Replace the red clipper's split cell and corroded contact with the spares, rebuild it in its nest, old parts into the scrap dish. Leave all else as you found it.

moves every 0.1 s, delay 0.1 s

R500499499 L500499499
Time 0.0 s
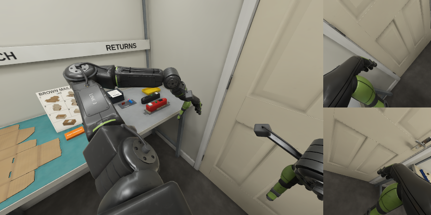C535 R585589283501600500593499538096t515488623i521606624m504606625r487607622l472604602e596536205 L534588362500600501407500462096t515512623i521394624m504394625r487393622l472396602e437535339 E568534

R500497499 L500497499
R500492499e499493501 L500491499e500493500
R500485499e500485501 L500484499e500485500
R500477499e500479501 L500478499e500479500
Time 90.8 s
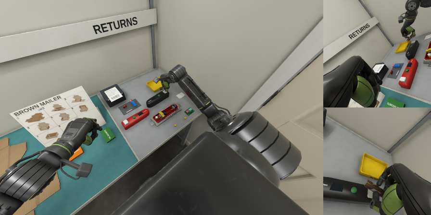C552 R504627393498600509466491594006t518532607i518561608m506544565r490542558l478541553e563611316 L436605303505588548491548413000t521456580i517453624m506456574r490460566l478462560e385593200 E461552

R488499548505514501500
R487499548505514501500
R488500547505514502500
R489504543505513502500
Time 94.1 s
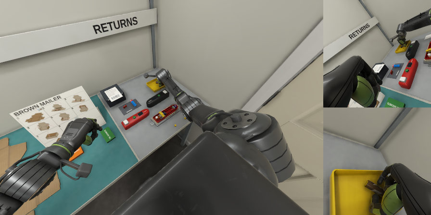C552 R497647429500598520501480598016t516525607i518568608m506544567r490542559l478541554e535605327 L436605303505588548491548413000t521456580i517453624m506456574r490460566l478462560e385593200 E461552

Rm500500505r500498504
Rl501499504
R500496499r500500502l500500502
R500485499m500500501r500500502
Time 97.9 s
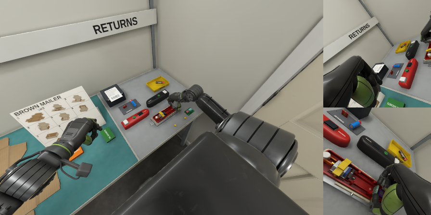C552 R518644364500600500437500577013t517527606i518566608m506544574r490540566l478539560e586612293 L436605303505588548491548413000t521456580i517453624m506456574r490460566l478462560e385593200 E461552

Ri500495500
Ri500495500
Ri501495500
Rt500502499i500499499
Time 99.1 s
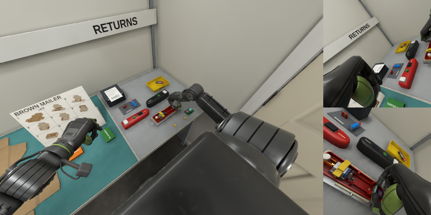C552 R518642364500600500437500577010t518528607i518562608m507544568r490540561l479539555e586611293 L435605303505588548491548413000t521456580i517453624m506456574r490460566l478462560e385593200 E461552

R500480500
R500473499t499503497m500500497r500501498l500501498
R495470507501501501500
R486474520503503502500
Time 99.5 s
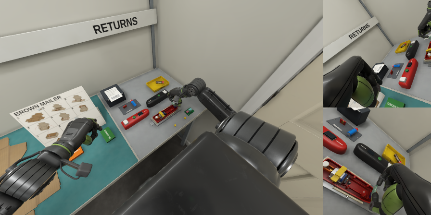C552 R518633364500600500437500578010t518528607i518562608m507544565r490540558l479540553e587609296 L436605303505588548491548413000t521456580i517453624m506456574r490460566l478462560e385593200 E461552

R478482533505506503500m500501498r500501499l500501499
R472491544506508503500e466506529
R468498549507509504500
R467499550507509504500r499501499l500501499
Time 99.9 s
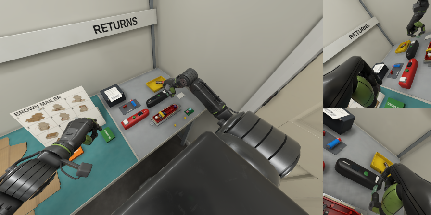C552 R508627380496600507445492583010t518528607i518562608m507545563r490541557l478541552e578609308 L436605303505588548491548413000t521456580i517453624m506456574r490460566l478462560e385593200 E461552

R467499550508509504500
R467499550508509504500
R467500550508509504500
R467500550508510504500
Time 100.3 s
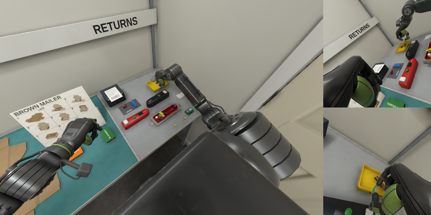C552 R492627406492598519458479589010t518528607i518562608m507545563r490542556l478542551e554610321 L436605303505588548491548413000t521456580i517453624m506456574r490460566l478462560e385593200 E461552

R471507543507508504500
R478519531506506503500
R488527517
R495529505502502501500
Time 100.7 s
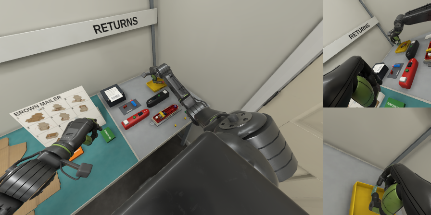C552 R484632420490596527467472590010t518528607i518562608m507545562r490542556l478542551e542608324 L436605303505588548491548413000t521456580i517453624m506456574r490460566l478462560e385593200 E461552

R500522500
hold
R501501499
hold
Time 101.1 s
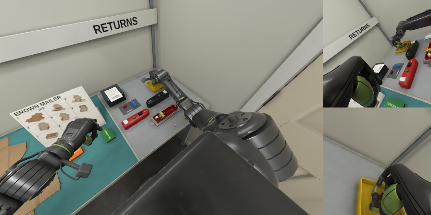C552 R483640421490596528468470590010t518528607i518562608m507545562r490542556l478542551e539610323 L436605303505588548491548413000t521456580i517453624m506456574r490460566l478462560e385593200 E461552

hold
R503505498
R506511497500499500500
R505512497
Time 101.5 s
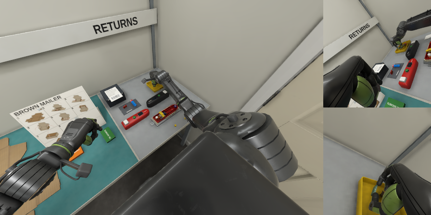C552 R484642420490596528468471590010t518528607i518562608m507545562r490542556l478542551e539610323 L436605303505588548491548413000t521456580i517453624m506456574r490460566l478462560e385593200 E461552

R502509498
R500506499
R500505499
R500505498
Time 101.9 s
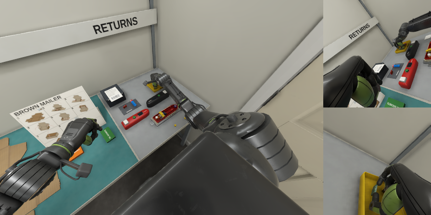C552 R484645421489595528468470590010t517529606i518563609m507545562r490542556l478542551e540611322 L436605303505588548491548413000t521456580i517453624m506456574r490460566l478462560e385593200 E461552

R500504498
R500500499t501504500i501496500r500501500
Rt501502502i500499503m500499512r500498510l501497509
Rt500503502i499498503
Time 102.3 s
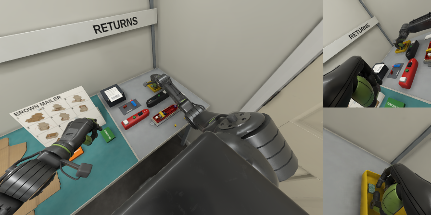C552 R484647420490596528468471590002t518533605i519554606m507545563r490542556l478542551e540611321 L436605303505588548491548413000t521456580i517453624m506456574r490460566l478462560e385593200 E461552

Rt500504501i500497501
Rt499500500i500501500m500500502r500500502l500500502
Rt499489500i498517499m500500501r500500501
hold
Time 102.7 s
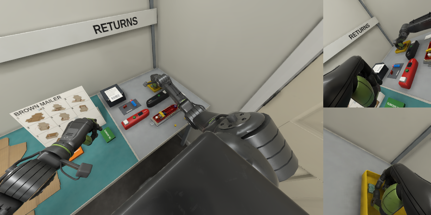C552 R484647420490596528468471590002t517533606i519557608m507543574r490540566l478539560e540611321 L436605303505588548491548413000t521456580i517453624m506456574r490460566l478462560e385593200 E461552

Ri498513500
hold
hold
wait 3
R500489499
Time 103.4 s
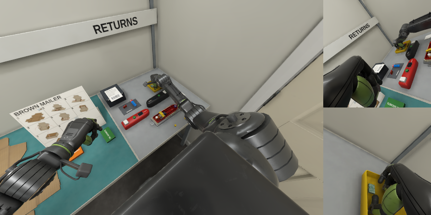C552 R484647420490596528468471590018t517524607i517570608m507543575r490540566l478539560e540611321 L436605303505588548491548413000t521456580i517453624m506456574r490460566l478462560e385593200 E461552

R500475499
R500462498
R498455496
R491462488502490498500
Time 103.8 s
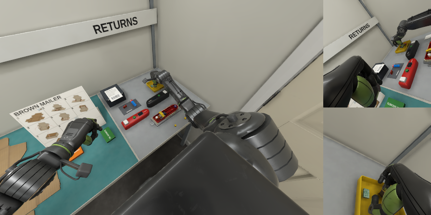C552 R484638420490596528468470590018t517524607i517570608m507543575r490540566l478539560e541610323 L436605303505588548491548413000t521456580i517453624m506456574r490460566l478462560e385593200 E461552

R484478479505476495500
R479491472507468493500
R476496470507466493500
R475498468507465493500
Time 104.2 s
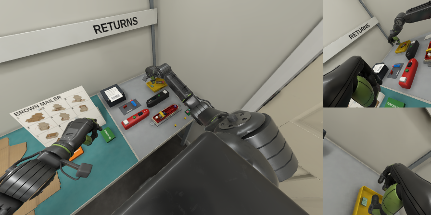C552 R478627413488594530442468575018t517524607i517570608m507543575r490540566l478539560e547607325 L436605303505588548491548413000t521456580i517453624m506456574r490460566l478462560e385593200 E461552

R475499468507465493500
R474499468508465493500
R474499469507465493500
R475499468507465493500
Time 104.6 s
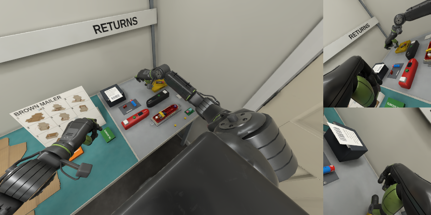C552 R467627400483593533410471533018t517524607i517570608m507543575r490540566l478539560e552603328 L436605303505588548491548413000t521456580i517453624m506456574r490460566l478462560e385593200 E461552

R475498469507465494500
R474499469507465494500
R474499469507466493500
R474499468507466493500
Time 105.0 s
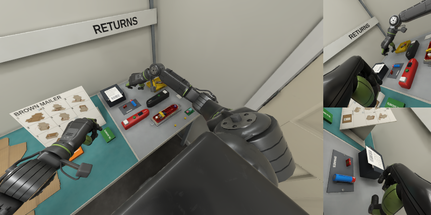C552 R456627387476592531404481481018t517524607i517570608m507543575r490540566l478539560e547599332 L436605303505588548491548413000t521456580i517453624m506456574r490460566l478462560e385593200 E461552

R475498469507465493500
R476499470507465493500
R476501471507466493500
R481513477506475494500
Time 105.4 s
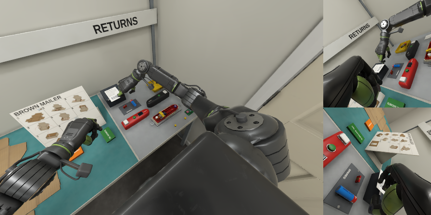C552 R445627373471592527425495434018t517524607i517570608m507543575r490540566l478539560e534594335 L436605303505588548491548413000t521456580i517453624m506456574r490460566l478462560e385593200 E461552

R489527486503486497500
R496533493501494499500
R500529497
R501518499
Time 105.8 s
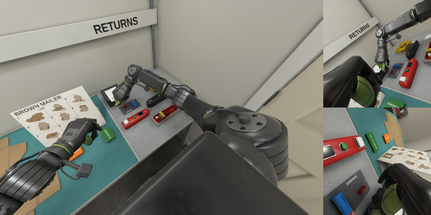C552 R439637367469592524444503417018t517524607i517570608m507543575r490540566l478539560e524594334 L436605303505588548491548413000t521456580i517453624m506456574r490460566l478462560e386593200 E461552

hold
hold
hold
hold
R502499500
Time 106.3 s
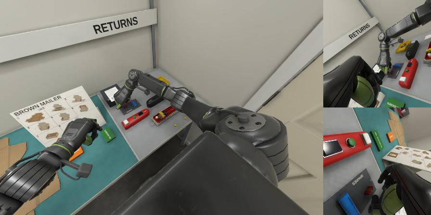C552 R439642367469592524444503417018t517524607i517570608m507543575r490540566l478539560e523596333 L436605303505588548491548413000t521456580i517453624m506456574r490460566l478462560e385593200 E461552

hold
hold
hold
R500506500496508498500
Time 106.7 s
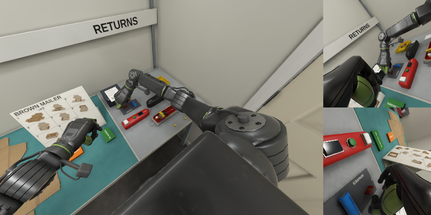C552 R439642367469592524444503417018t517524607i517570608m507543575r490540566l478539560e524596333 L436605303505588548491548413000t521456580i517453624m506456574r490460566l478462560e385593200 E461552

R499513501492514496500
R499513500494511496500
R500514502
R500516503
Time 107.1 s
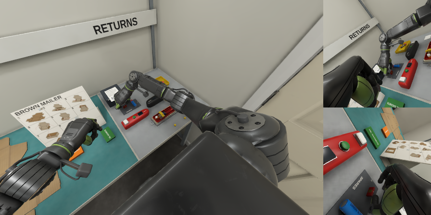C552 R438644368474594522434499425018t517524607i517570608m507543575r490540566l479539559e522597333 L435605304505588548491548413000t521456580i517453624m506456574r490460566l478462560e384593201 E461552

R501516503
Rl500500501
hold
hold
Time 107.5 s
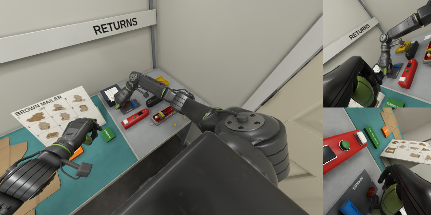C552 R437644368472593523434498425018t517524607i517570608m507543575r490540566l479539559e522598333 L435605304505588548491548413000t521456580i517453624m506456574r490460566l478462560e384593202 E461552

Rt501505500i501495500
hold
Ri501495500
Rt500502500i500495500
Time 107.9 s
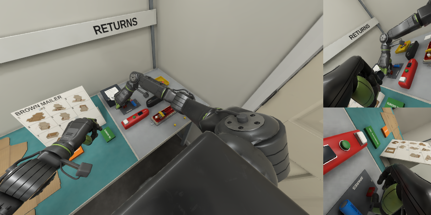C552 R437644368472593523434498425012t517528607i518565608m507543575r490540566l479539559e523598333 L435605304505588548491548413000t521456580i517453624m506456574r490460566l478462560e384593202 E461552

Rt500501500i500495500
Rt500502500i500495500
Rt500503500i501495500
Rt500504500i501495500
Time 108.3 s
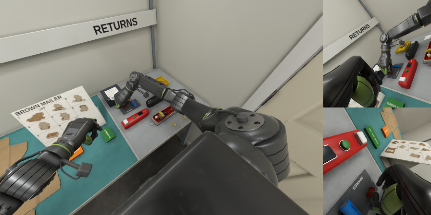C552 R437644368472593523434498425007t517530607i518560608m507543575r490540566l479539559e523598333 L435605304505588548491548413000t521456580i517453624m506456574r490460566l478462560e384593202 E461552

Rt500504500i501495500
Rt500504500i500495500
Rt500503500i500495500
Rt500503500
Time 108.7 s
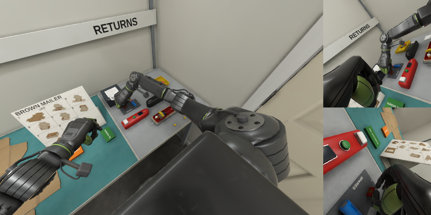C552 R437644368472593523434498425000t518535607i519554608m507543575r490540566l479539559e523598333 L435605304505588548491548413000t521456580i517453624m506456574r490460566l478462560e384593202 E461552

Rt500503500
Rt500504500
Rt500505500
R501513503t500505500
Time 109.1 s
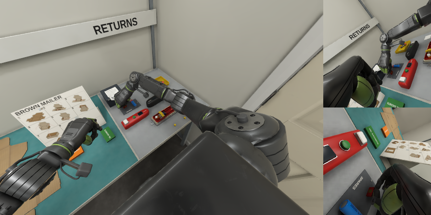C552 R437644368472593523434498425000t517539607i519552608m507543575r490540566l479539559e523598333 L435605304505588548491548413000t521456580i517453624m506456574r490460566l478462560e384593202 E461552

R501510503t500501499i500498499
R501506503t501502498i501496498m500500498r500501498l500501499
R501501503m500500497r500500497l500501498
R501497503t500503498m500500497l500500497
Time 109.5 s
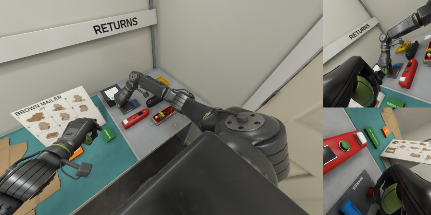C552 R438643367473594522434499425000t518540607i519551608m507543573r490540566l479539559e523597333 L435605304505588548491548413000t521456580i517453624m506456574r490460566l478462560e385593201 E461552

R501495502m500500497r500500497l500500498
Rm500500497l500500498
Rr500501498
Rm500500498r500501498
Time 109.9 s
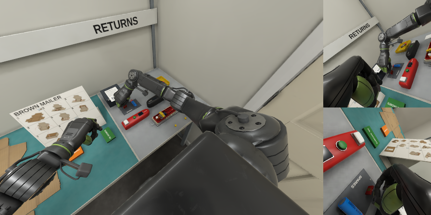C552 R439643367477595521433500426000t517540606i520551608m507543570r490540562l478540556e523596332 L436605303505588548491548413000t521456580i517453624m506456574r490460566l478462560e386593200 E461552

Rt500502499i500498499l501500499
hold
R501498499500501500500t500501499i500499499
R503492495499508500500t500497500i500504500m500500501r500500501l500500501
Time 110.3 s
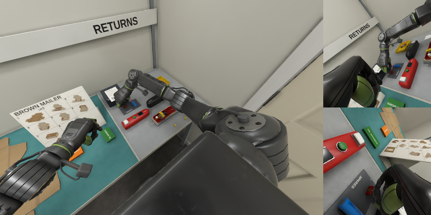C552 R439642367477595521433500426000t517540607i519551608m507543568r490541561l479540555e523596332 L436605303505588548491548413000t521456580i517453624m506456574r490460566l478462560e385593200 E461552

R507486491497517499500t500490501i499513500m500500502r500500502l500500502
R511482487496524497500t500486500i498518500l500499503
R512481486496529497500t500486501i498515500m499500505r500500502l501499503
R509485488494532498500t500492500r500500502
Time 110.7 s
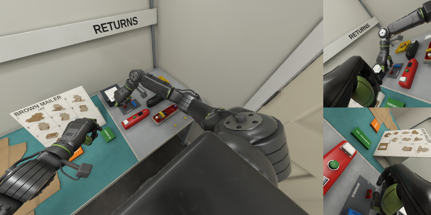C552 R442637363485596523415500447011t517529607i518565608m507543570r490541563l478539557e531599332 L436605303505588548491548413000t521456580i517453624m506456574r490460566l478462560e385593200 E461552

R506490492493532500500t500497500r500500502l500500502
R503494495492532501500t500500499r500500502
R502496497492532501500
R502497497492532501500r500499501
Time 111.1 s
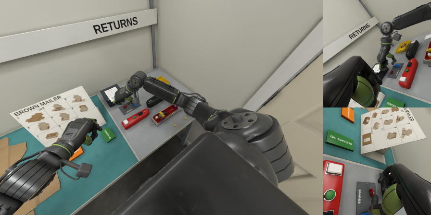C552 R445633360495598518400496492018t517524607i517570608m506543574r490541565l478539560e539602330 L436605303505588548491548413000t521456580i517453624m506456574r490460566l478462560e385593200 E461552

R503497497493533501500
R503497498493533500500
R502498498493532501500
R502498498493532501500
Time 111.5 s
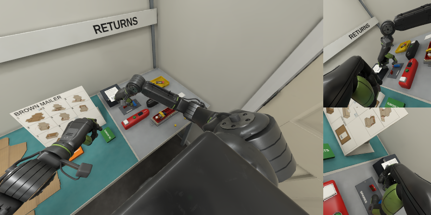C552 R446632359500600508408496540018t517524606i517570608m506543574r490540566l478539560e538607326 L436605303505588548491548413000t521456580i517453624m506456574r490460566l478462560e385593200 E461552

R503498499493532501500
R501498500495532502500
R500500500497533503500
R500501501498533504500
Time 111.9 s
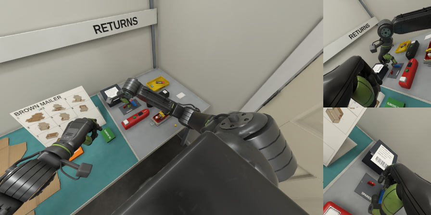C552 R446632359498600500437499578018t517524606i517570608m506543574r490540566l478539560e532611321 L436605303505588548491548413000t521456580i517453624m506456574r490460566l478462560e385593200 E461552

R499501502498532504500
R499501502499532504500
R499501502499533503500e478499494
R499501502499533503500e479495499
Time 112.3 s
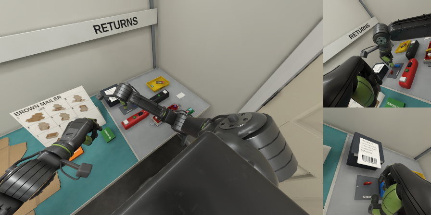C552 R446633360491600500481498598018t517524606i517570608m506543574r490540566l478539560e524615315 L436605303505588548491548413000t521456580i517453624m506456574r490460566l478462560e385593200 E461552

R498501503499532504500
R497504504500532504500
R496507506501533502500
R493513509503532500500
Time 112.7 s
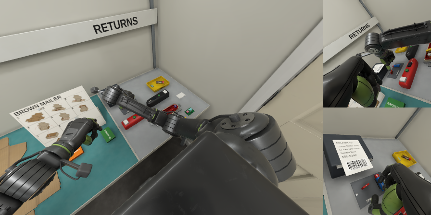C552 R444634362487599505529499596018t517524606i517570608m506543574r490540566l478539560e514613312 L436605303505588548491548413000t521456580i517453624m506456574r490460566l478462560e385593200 E461552

R490517511504530498500e465480498
R491516510504524497500e470476505
R495511509504517498500e477478506
R499506505502509499500e487487503
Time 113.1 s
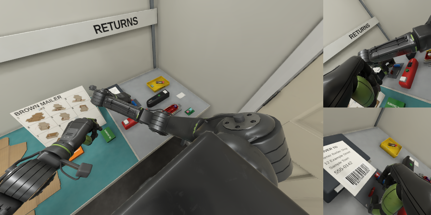C552 R441641367493599515564493577018t517524606i517570608m506543574r490540566l478539560e500606311 L436605303505588548491548413000t521456580i517453624m506456574r490460566l478462560e386593200 E461552

hold
hold
R502499499500500500500
hold
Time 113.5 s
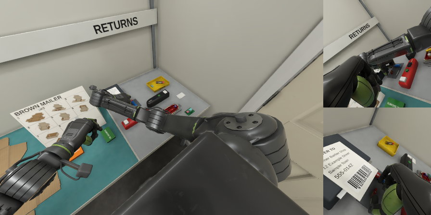C552 R440642368495599516568492573018t517524606i517570608m506543574r490540566l478539560e496603311 L436605303505588548491548413000t521456580i517453624m506456574r490460566l478462560e386593200 E461552

R502501500
R503502499e502500503
R503503499e503499504
R502504500e501498503
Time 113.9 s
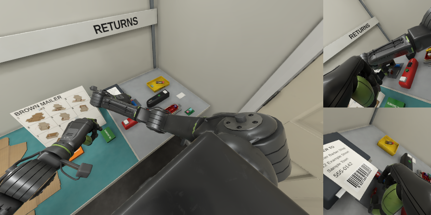C552 R441643367495599516568491573018t517524606i517570608m506543574r490540566l478539560e497603312 L436605303505588548491548413000t521456580i517453624m506456574r490460566l478462560e386593200 E461552

R501505500e500498502
R501505500
R501504499
R501503499
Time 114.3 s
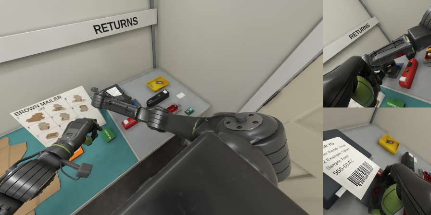C552 R441646368495599516568491573018t517524606i517570608m506543574r490540566l478539560e498603312 L436605303505588548491548413000t521456580i517453624m506456574r490460566l478462560e386593200 E461552

R501502499
Re500498503
hold
hold
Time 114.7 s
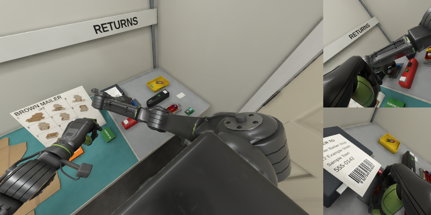C552 R441646367495599516568491573018t517524606i517570608m506543574r490540566l478539560e498603313 L436605303505588548491548413000t521456580i517453624m506456574r490460566l478462560e386593200 E461552

hold
Rt500505500i500495500
hold
Ri500495500
Ri500495500
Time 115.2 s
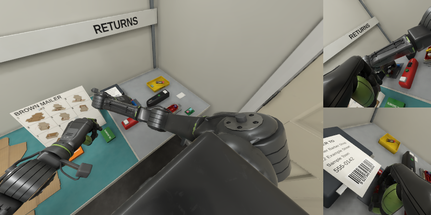C552 R441646367495599516568491573012t517528606i517566608m506543574r490540566l478539560e498603313 L436605303505588548491548413000t521456580i517453624m506456574r490460566l478462560e386593200 E461552

Rt500501500i501495500
Rt500498500i500499499
Rt500502498i501496497m500500499r500500499l501500499
Rt501508496i502492495m500500497r500500497l501500497
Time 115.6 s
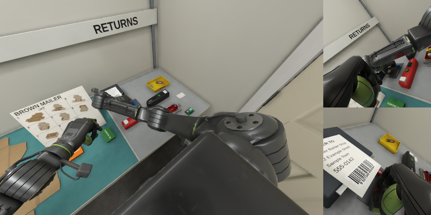C552 R441646367495599516568491573011t517527606i518564608m506543574r490540566l478539560e498603313 L436605303505588548491548413000t521456580i517453624m506456574r490460566l478462560e386593200 E461552

Rt501511495i502490495
R501498500m500500497r500500497l501500497
R501496500t501512495i502487495m501500497r500500497l501501497
R501492500m501500497
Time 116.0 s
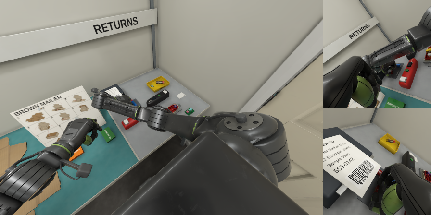C552 R441646368495599516568491573010t518529606i518564607m506543570r490540562l479539556e498603313 L436605303505588548491548413000t521456580i517453624m506456574r490460566l478462560e386593200 E461552

R502489500m500500497r500500497l500500498
R502488500m500500497r500500497l500500498
R501489500
R501492499m500500497r500501498l500501498
